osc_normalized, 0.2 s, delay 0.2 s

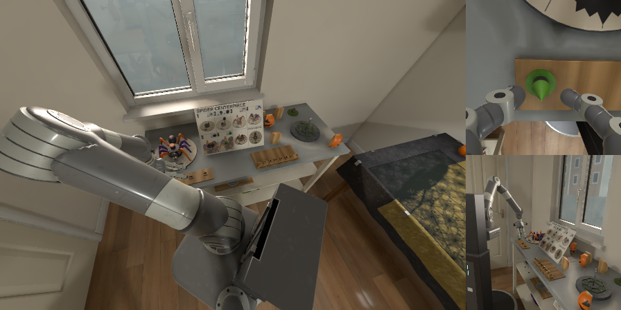R 507 -109 54, -3 -3 -100, -75 -66 4, 39, tips 0 -33 176, 30 125 157, 0 30 178, -30 125 157. Base. Head -63 53. Camera -27 90 829, 27 -54 -80, -89 -45 0

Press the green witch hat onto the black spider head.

[0.000, -0.001, -0.049, 0.000, 0.000, 0.000, 0.48, 0.000, 0.000, 0.000, 0.000, 0.000, 0.000, 0.000, 0.000, 0.000, 0.000, 0.000, 0.000, 0.000, 0.000, 0.000, 0.000, 0.000]
